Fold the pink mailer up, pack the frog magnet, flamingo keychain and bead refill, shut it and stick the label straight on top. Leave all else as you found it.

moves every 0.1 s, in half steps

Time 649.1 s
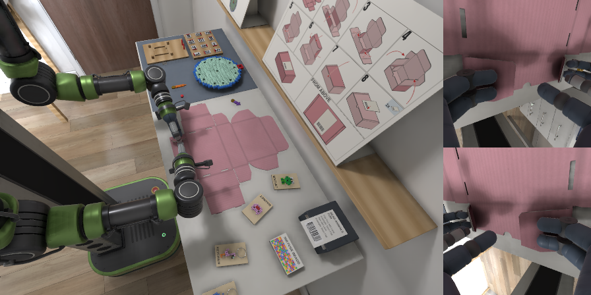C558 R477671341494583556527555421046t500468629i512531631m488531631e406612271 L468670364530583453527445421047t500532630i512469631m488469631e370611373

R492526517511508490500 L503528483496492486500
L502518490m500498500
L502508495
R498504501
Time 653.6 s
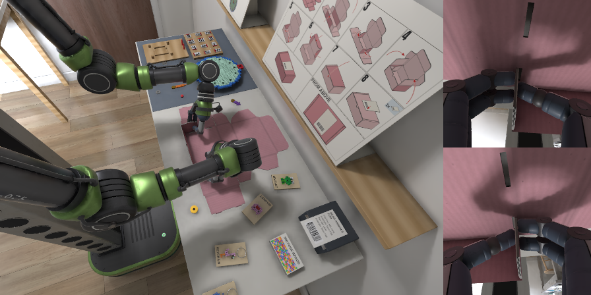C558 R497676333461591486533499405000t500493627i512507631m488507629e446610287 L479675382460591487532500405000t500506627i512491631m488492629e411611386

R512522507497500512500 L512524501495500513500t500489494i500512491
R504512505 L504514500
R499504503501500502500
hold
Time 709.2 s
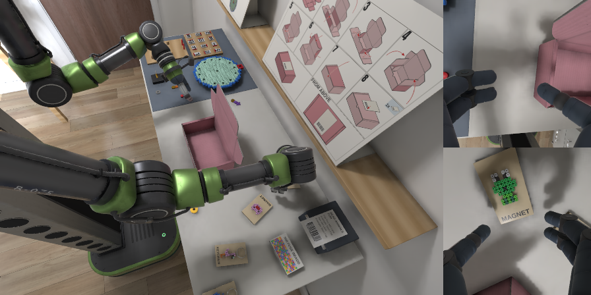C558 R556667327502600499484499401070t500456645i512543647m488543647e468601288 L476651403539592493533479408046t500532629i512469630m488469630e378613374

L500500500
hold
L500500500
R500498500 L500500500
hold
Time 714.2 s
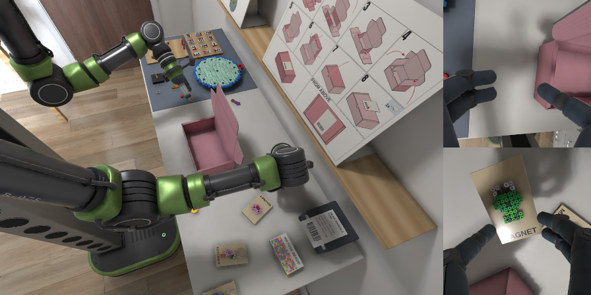C558 R551658325512599506485507401056t500464645i512534647m488539646e460606285 L476651403539592493533479408046t500532629i512469630m488469630e378613374

R430390489519498471500
R428384492516496473500
R429384494513494476500
R426388497512492479500
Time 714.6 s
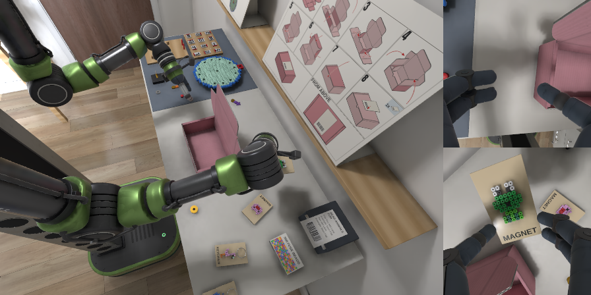C558 R539638324528595515489519402056t500464645i512534647m488540646e442612281 L476651403539592493533479408046t500532629i512469630m488469630e378613374

R421392502509490482500
R412400506508488485500
R401410511505486487500
R392424515504486489500
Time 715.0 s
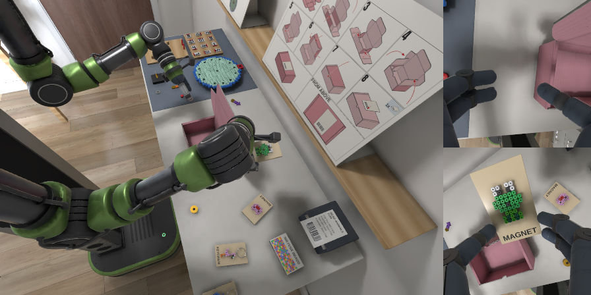C558 R524621325535591521498524403056t500464645i512534647m488540646e430613278 L476651403539592493533479408046t500532629i512469630m488469630e378613374

R382442522500484491500
R379462529497482495500
R379492539494478501500
R388518548492476506500
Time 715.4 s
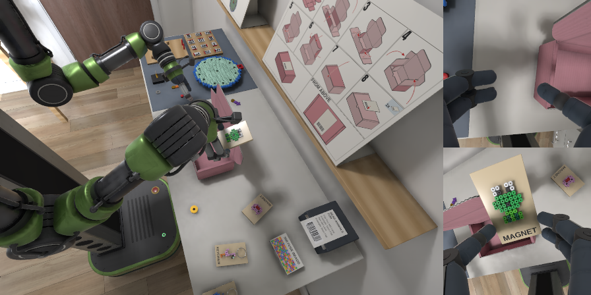C558 R503616331535591523510521403056t500464645i512534647m488540646e418613274 L476651403539592493533479408046t500532629i512469630m488469630e378613374

R407550560485476511500
R425574566484478517500
R447592569481480520500
R460602570480480523500
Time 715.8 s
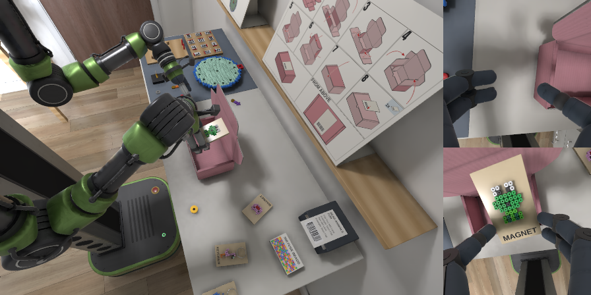C558 R491629342524596518521513403056t500464645i512534647m488539646e415613271 L476651403539592494533479408046t500532629i512469630m488469630e378613374

R473606570478482524500
R481610567476482525500
R490612562476482525500
R494616554478484524500
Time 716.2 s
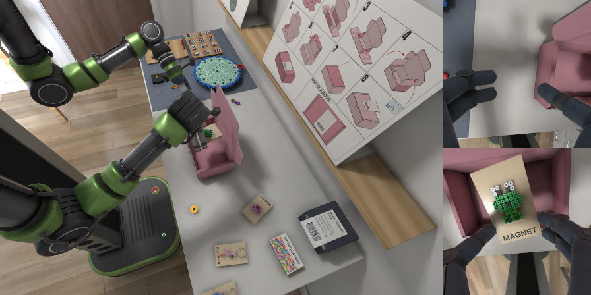C558 R487649354508600505530502405056t500464645i512534647m488539646e424614277 L476651403539592494533479408046t500532629i512469630m488469630e378613374

R498616534485488516500
R498614514
R496600502
R496580497
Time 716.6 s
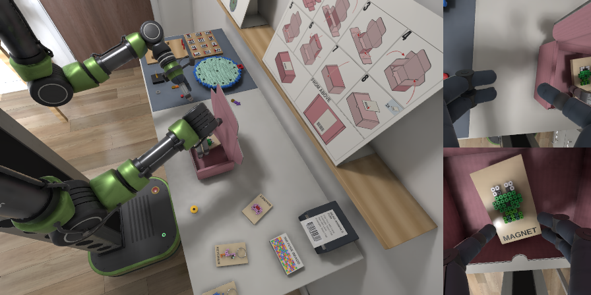C558 R487668357502600500534499406056t500464645i512534647m488539646e429613281 L476651403539592493533479408046t500532629i512469630m488469630e378613374

R497558499
R499540498
R499524498
hold
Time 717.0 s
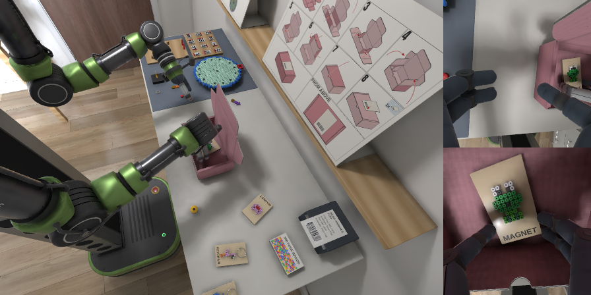C558 R487675357503600500534499406056t500464645i512534647m488539646e429613281 L476651403539592493533479408046t500532629i512469630m488469630e378613374

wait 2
Ri500496499
Rt500501500i500499500m500499500
R500496500t500499500i500501500m500501500
Rt500498500i500502500m500502500
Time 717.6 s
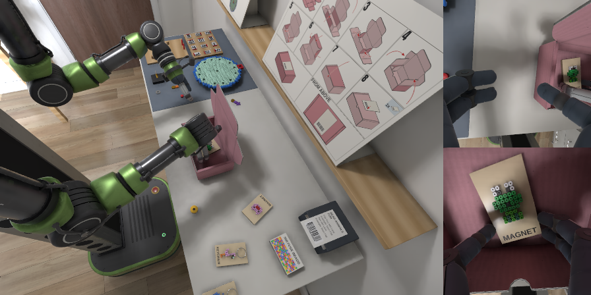C558 R487675357503600500534499406057t500463646i512534647m488540646e429613281 L476651403539592493533479408046t500532629i512469630m488469630e378613374

Rt500496500i500504500m500504500
Rt500495500i500505500m500505500
Rt500494500i500508500
Rm500501500
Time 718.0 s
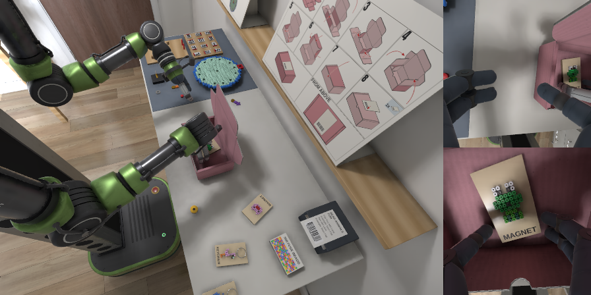C558 R487675357503600500534499406067t500458646i512539647m488544646e429613281 L476651403539592493533479408046t500532629i512469630m488469630e378613374

Ri500504500m500499500
hold
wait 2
R497494499
R497476499
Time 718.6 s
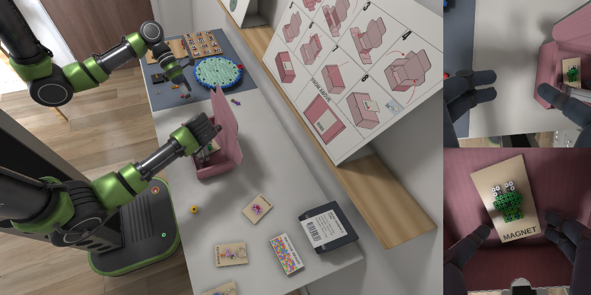C558 R487675357503600500534499406070t500456646i512543647m488544646e429613281 L476651403539592493533479408046t500532629i512469630m488469630e378613374

R497452499
R499422498
R500400496500502500500
R504396476499506498500
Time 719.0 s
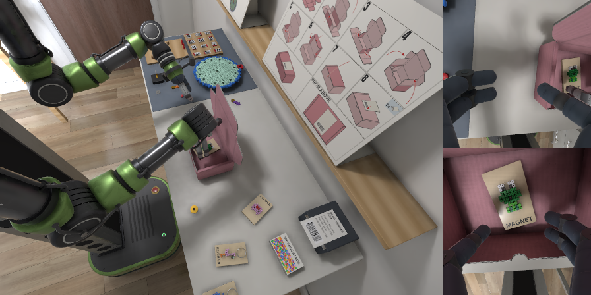C558 R487663357503600501534500406070t500456646i512543647m488543646e429613281 L476651403539592493533479408046t500532629i512469630m488469630e378613374

R509410449498510496500
R515438415499512494500
R523462394499514494500
R528484381497516495500
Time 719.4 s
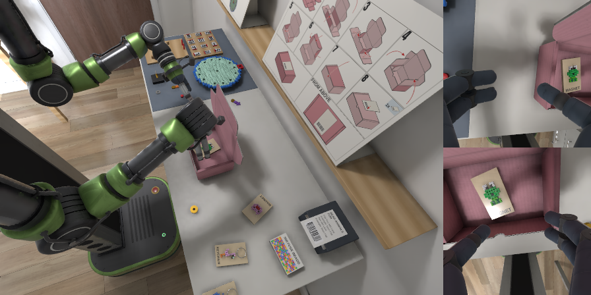C558 R490651345506600500528499404070t500456646i512543647m488543646e424614277 L476651403539592493533479408046t500532629i512469630m488469630e378613374

R528494376497516495500
R528502376497514495500
R528506376498514496500
R529508378496512497500
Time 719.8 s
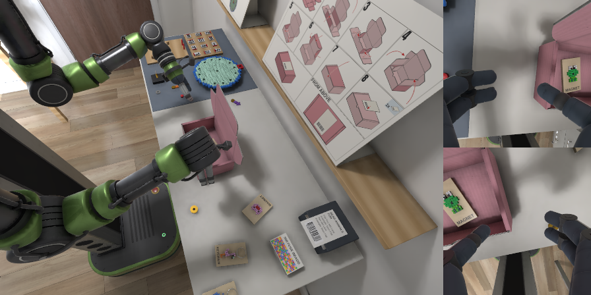C558 R495650323508600499519498402070t500456646i512543647m488543646e416613273 L476651403539592493533479408046t500532629i512469630m488469630e378613374

R530512377496512497500
R530514377496512497500
R530516377497512499500
R529518378497510499500
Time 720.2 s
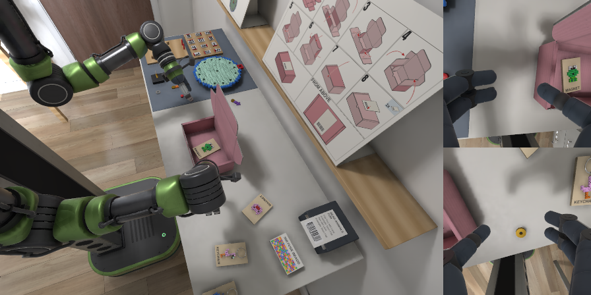C558 R500652302509600498511497401070t500456646i512543647m488543646e413613275 L476651403539592493533479408046t500532629i512469630m488469630e378613374

R528520376498510501500
R528524376500508504500
R529528378501506506500
R528534385502502513500
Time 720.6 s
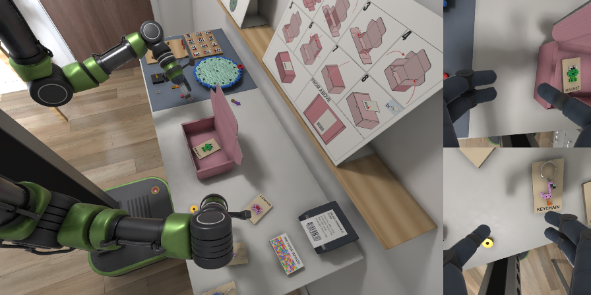C558 R505656281507600498506497400070t500456646i512543647m488543646e418613277 L476651403539592493533479408046t500532629i512469630m488469630e378613374

R524540396502498514500
R515548429
R507550463501498506500
R501538488
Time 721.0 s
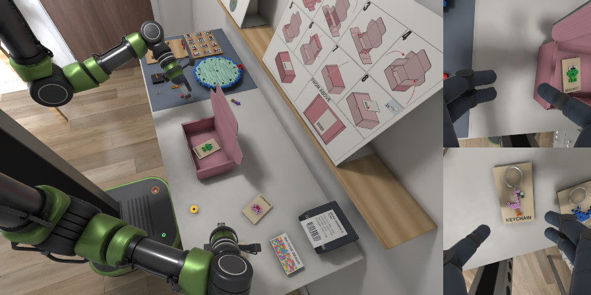C558 R508664267500600500507500400070t500456646i512543647m488543646e427613275 L477651403539592494533479408046t500532629i512469630m488469630e378613374

hold
hold
hold
hold
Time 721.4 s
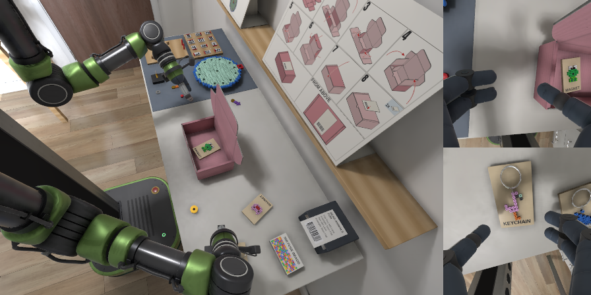C558 R508667267500600499507499400070t500456646i512543647m488543646e427613275 L476651403539592493533479408046t500532629i512469630m488469630e378613374

R498518501
R498536501
R498544501
R498540501
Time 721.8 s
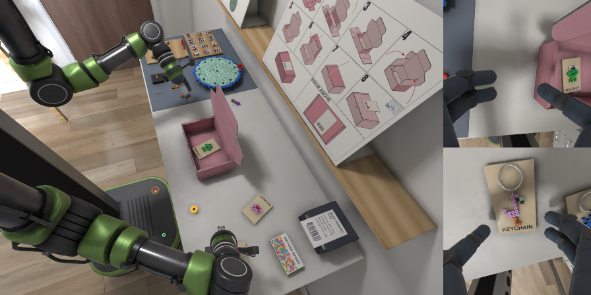C558 R508673267500600499507499400070t500456646i512543647m488543646e427613275 L476651403539592493533479408046t500532629i512469630m488469630e378613374

R498532501
R498524501
R498514501
hold
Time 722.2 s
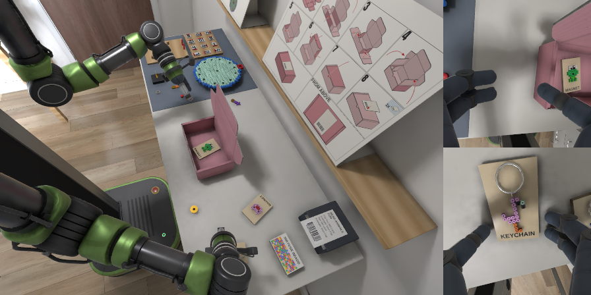C558 R508676267500600499507499400070t500456645i512543647m488543646e427613275 L476651403539592493533479408046t500532629i512469630m488469630e378613374

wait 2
Ri500500499
Rt500504500i500496500m500496500
Rt500505500i500495500m500495500
Ri500495500m500495500
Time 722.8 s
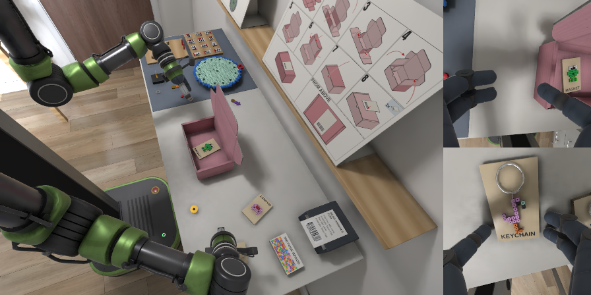C558 R508676267500600499507499400067t500458645i512542647m488541646e428613275 L476651403539592493533479408046t500532629i512469630m488469630e378613374

Rt500505500i500495500m500495500
Rt500505500i500495500m500495500
Rt500505500i500495500m500495500
Rt500505500i500495500m500495500
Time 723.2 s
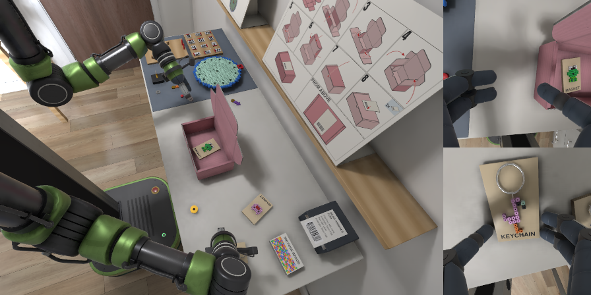C558 R508676267500600499507499400060t500460645i512538646m488537646e428613275 L476651403539592493533479408046t500532629i512469630m488469630e378613374

Rt500505500i500495500m500495500
Rt500505500i500495500m500495500
Rt500505500i500495500m500495500
Rt500501500i500495500m500500501
Rt500499500i500495500
Rt500503500i500499500m500498500
Rt500506499i500498499m500497499
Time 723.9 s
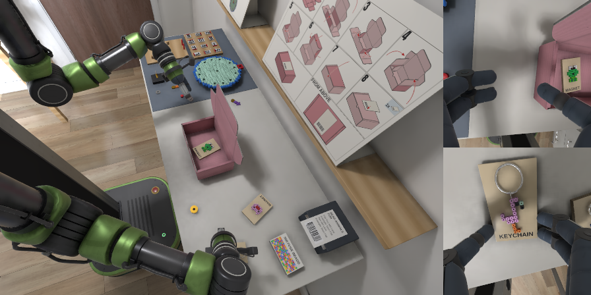C558 R508676267500600499507499400055t500462645i512534646m488534646e428613275 L476651403539592493533479408046t500532629i512469630m488469630e378613374

hold
Ri500498500
R497500499t500505500i500497500m500496500
R497496499
R497490499
R497478499
R498466501
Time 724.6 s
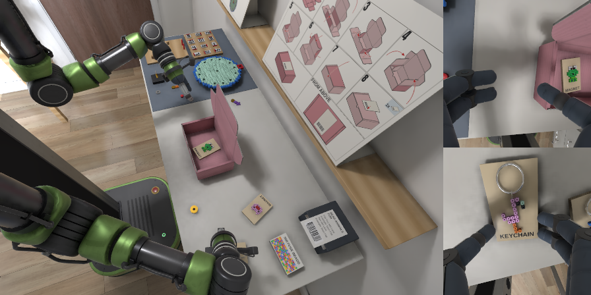C558 R508674267500600499507499400054t500463645i512534647m488534647e427613275 L476651403539592494533479408046t500532629i512469630m488469630e378613374

R498454501
R498450501
R497462499
hold
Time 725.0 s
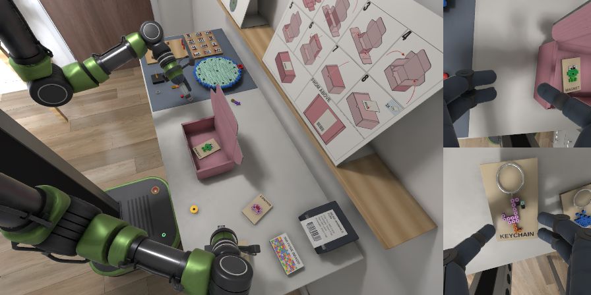C558 R508667267500600499507499400054t500463645i512534647m488534647e427613275 L476651403539592493533479408046t500532629i512469630m488469630e378613374

hold
hold
R496482515498502496500
R490464536497502493500
R481454568498500490500
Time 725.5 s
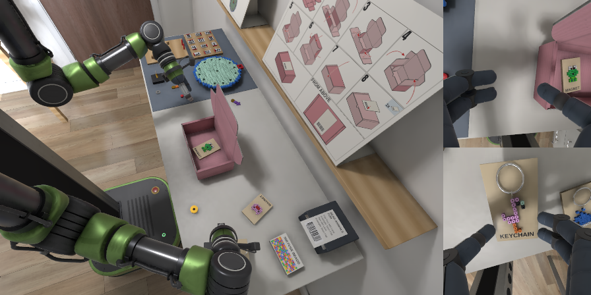C558 R508664269501600498507498400054t500463645i512534647m488534647e425613276 L476651403539592494533479408046t500532629i512469630m488469630e378613374

R474454594497498488500
R469460612498496490500
R467464617499494494500
R466470620501490497500
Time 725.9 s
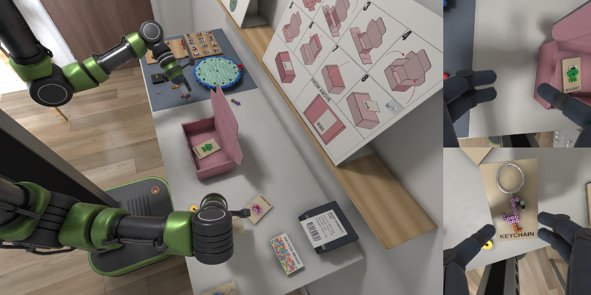C558 R504657287507600496508495400054t500463645i512534647m488534647e416613277 L476651403539592494533479408046t500532629i512469630m488469630e378613374

R466474620502490499500
R465478623502488499500
R465480623504490498500
R465482623504488500500
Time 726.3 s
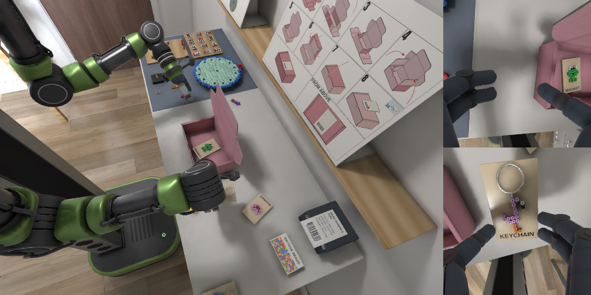C558 R498653308508600497515495401054t500463645i512534647m488534647e413613274 L476651403539592494533479408046t500532629i512469630m488469630e378613374

R465484623504488503500
R468488624504486503500
R468492624504486503500
R468496624504486505500
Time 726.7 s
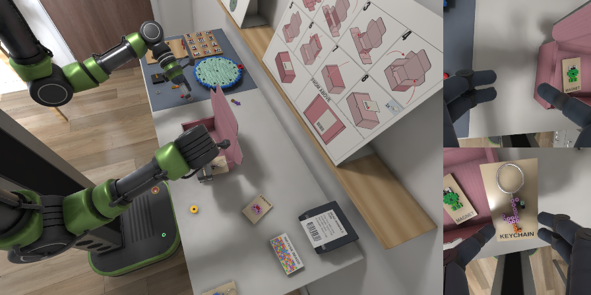C558 R492651330507600498522497403054t500463645i512534647m488534647e418613273 L476651403539592494533479408046t500532629i512469630m488469630e378613374

R470500625503486507500
R474514623501484511500
R480530616501484511500
R487558581500488509500
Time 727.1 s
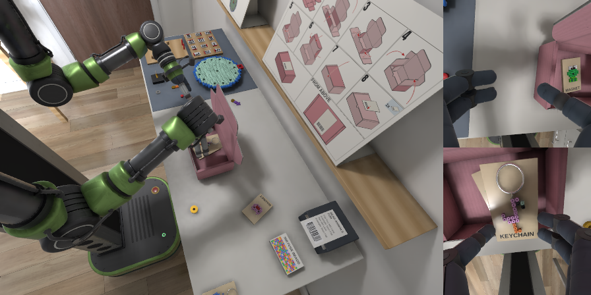C558 R488653351502600499531498405054t500463645i512534647m488534647e428613280 L476651403539592494533479408046t500532629i512469630m488469630e378613374

R494582543
R497586512
R498574501
R499554498
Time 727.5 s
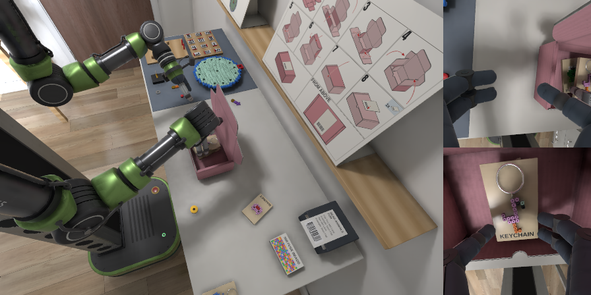C558 R487666357500600499534499406054t500463645i512534647m488534647e430613282 L476651403539592493533479408046t500532629i512469630m488469630e378613374

R499540498
R499524498
R499510498
hold
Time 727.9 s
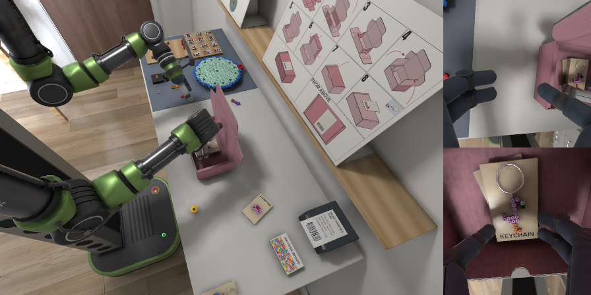C558 R487672357500600499534499406054t500463645i512534647m488534647e430613282 L476651403539592493533479408046t500532629i512469630m488469630e378613374

hold
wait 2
Rt500502500i500498500m500498500
Rt500499500i500499500m500499500
Rt500498500i500502500m500502500
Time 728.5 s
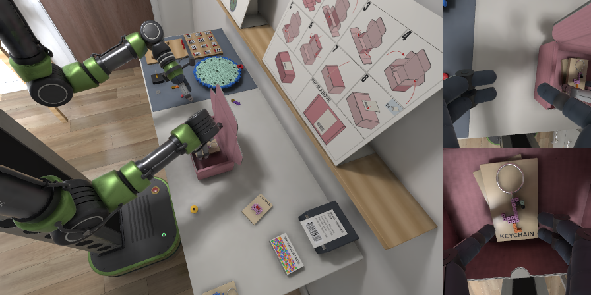C558 R487672357500600499534499406055t500462646i512534647m488534647e430613282 L476651403539592493533479408046t500532629i512469630m488469630e378613374

Rt500497500i500503500m500503500
Rt500496500i500505500m500505500
Rt500493500i500509500m500509500
Rt500485500i500516500m500516500
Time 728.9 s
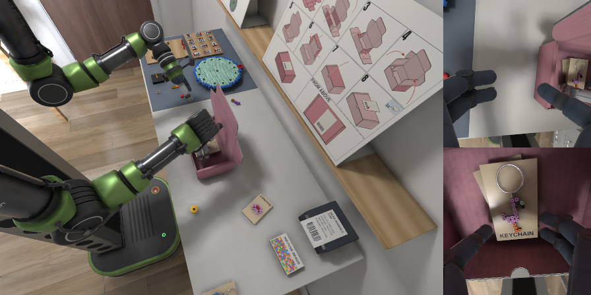C558 R487672357500600499534499406064t500458646i512539647m488539647e430613282 L476651403539592493533479408046t500532629i512469630m488469630e378613374

Rt500479500i500522500m500522500
Ri500519500m500519500
hold
hold
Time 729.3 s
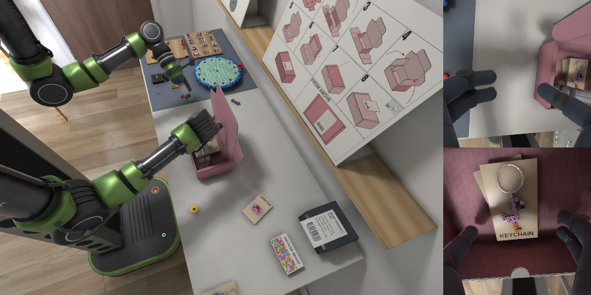C558 R487672357500600499534499406106t500438646i512560647m488561647e430613282 L476651403539592493533479408046t500532629i512469630m488469630e378613374

hold
hold
R500496500
R499484498
R499462498
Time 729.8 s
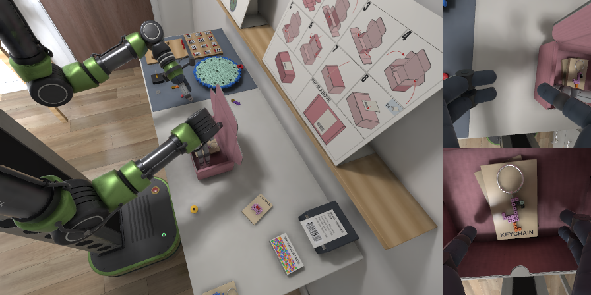C558 R487670357500600499534499406108t500437646i512562647m488562647e430613282 L476651403539592493533479408046t500532629i512469630m488469630e378613374

R499432498
R497404499
R508398481502500495500
R525414444504502485500
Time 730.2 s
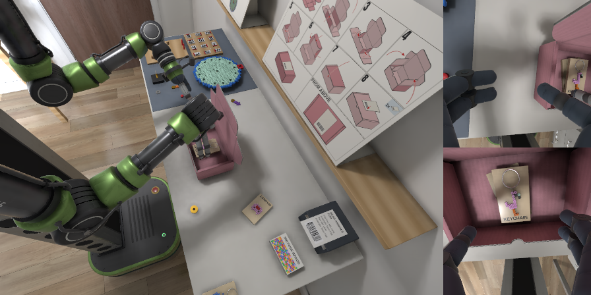C558 R488655355502600500534499406108t500437646i512562647m488562647e430613282 L476651403539592493533479408046t500532629i512469630m488469630e378613374

R544442411505502478500
R558466393505504478500
R567482389502502481500
R573492392502502486500
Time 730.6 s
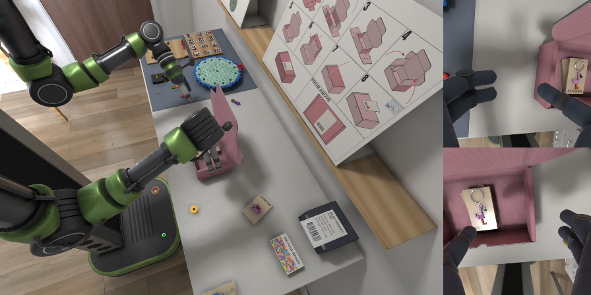C558 R498649337514599503532498405108t500437646i512562647m488562647e424614277 L476651403539592493533479408046t500532629i512469630m488469630e378613374

R577498395499502489500
R582500397499502489500
R583502399498502492500
R583504399498502492500
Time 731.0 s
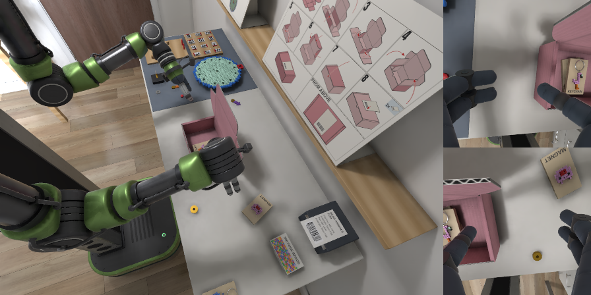C558 R513649320520598503531497405108t500437646i512562647m488562647e426613277 L476651403539592493533479408046t500532629i512469630m488469630e378613374

R583508399
R583510399
R585510400498500496500
R585510400
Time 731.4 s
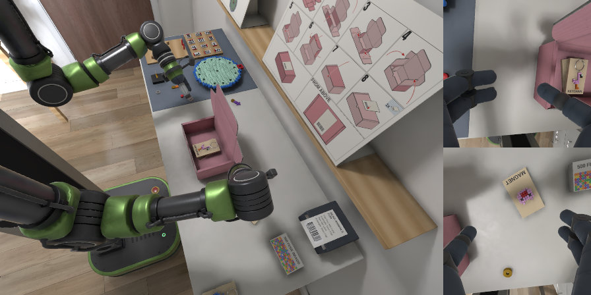C558 R528651302522598503531496405108t500437646i512562647m488562647e435613278 L476651403539592493533479408046t500532629i512469630m488469630e378613374

R584512401
R584514401
R584518401499496503500
R584522401500494504500
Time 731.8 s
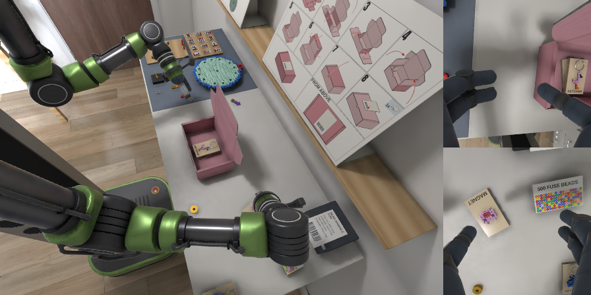C558 R543654285521598503532496405108t500437646i512562647m488562647e449610275 L476651403539592493533479408046t500532629i512469630m488469630e378613374

R580528402501490506500
R574534408500488509500
R556542427501488511500
R531548454
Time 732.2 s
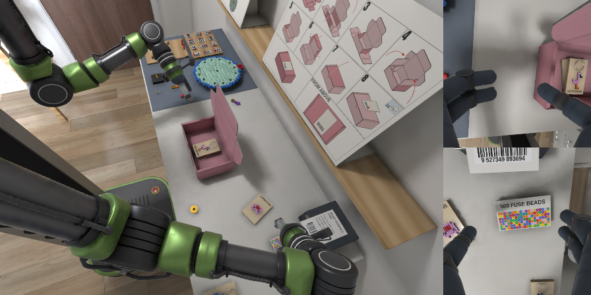C558 R555661270515599506538499408108t500437646i512562647m488562647e467603268 L477651403539592494533479408046t500532629i512469630m488469630e378613374

R511544481
R500526496
R498508501
hold
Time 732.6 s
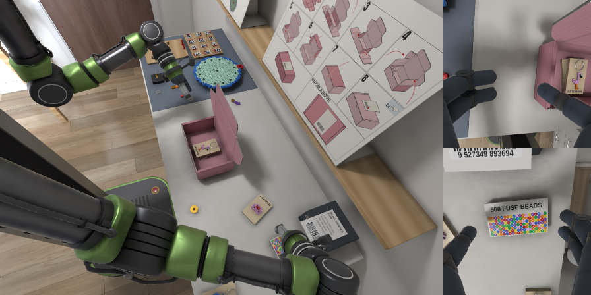C558 R556665268515599506539500408108t500437646i512562647m488562647e470601267 L476651403539592494533479408046t500532629i512469630m488469630e378613374

hold
hold
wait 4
R500516500500498500500
R501534497
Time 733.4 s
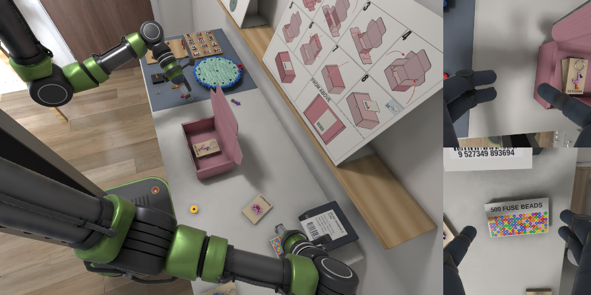C558 R556666268515599506539499408108t500437646i512562647m488562647e470601267 L476651403539592494533479408046t500532629i512469630m488469630e378613374

R501542497
R499540498
R500532500
R498524501
